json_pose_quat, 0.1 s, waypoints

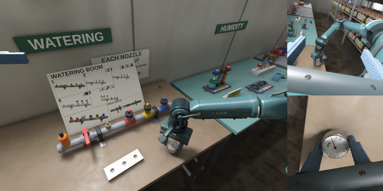R 393 -234 35, 0 0 -100, 74 67 0, 50. L 362 141 449, -8 -99 -7, -100 8 0, 110. Base. Camera 113 -24 549, 77 -22 -60, -28 -96 0
{"right": {"position": [0.393, -0.234, 0.035], "rotation": [0.001, 0.405, 0.914, -0.002], "gripper": 0.050}, "left": {"position": [0.362, 0.141, 0.449], "rotation": [0.501, 0.496, -0.537, 0.462], "gripper": 0.110}, "base": [0.000, 0.000, 0.000]}

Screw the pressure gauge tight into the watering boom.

{"right": {"position": [0.409, -0.213, 0.076], "rotation": [-0.001, 0.411, 0.911, -0.001], "gripper": 0.045}, "left": {"position": [0.362, 0.141, 0.450]}}
